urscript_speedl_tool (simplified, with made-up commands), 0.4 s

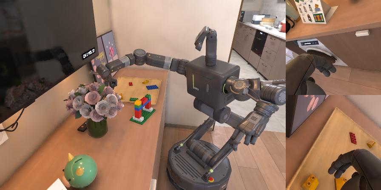R -252 612 1221, 1 100 0, 25 0 97, 43, tips 15 18 124, 24 76 126, 7 76 125, -10 40 66, -21 39 59. L 391 510 546, 0 100 0, 84 0 54, 77, tips 15 0 124, 24 -93 126, 6 -93 125, -10 -40 66, -21 -39 60. Base. Camera 692, 0 47 88, 100 0 0

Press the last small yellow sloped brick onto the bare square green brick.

right: speedl(in_tool([0.052, 0.006, 0.041, 0.00, -0.01, 0.30]), a=5)
right: rq_move(142)
right: set_thumb([0.000, 0.000, 0.000])
right: set_index([0.000, 0.000, 0.000])
right: set_middle([0.000, 0.000, 0.000])
right: set_ring([0.000, 0.000, 0.000])
right: set_little([0.000, 0.000, 0.000])
left: speedl(in_tool([0.000, -0.001, 0.000, 0.00, 0.00, 0.00]), a=5)
left: rq_move(50)
left: set_thumb([0.000, 0.000, 0.000])
left: set_index([0.000, 0.000, 0.000])
left: set_middle([0.000, 0.000, 0.000])
left: set_ring([0.000, 0.000, 0.000])
left: set_little([0.000, 0.000, 0.000])
set_base([0.000, 0.000, 0.000])
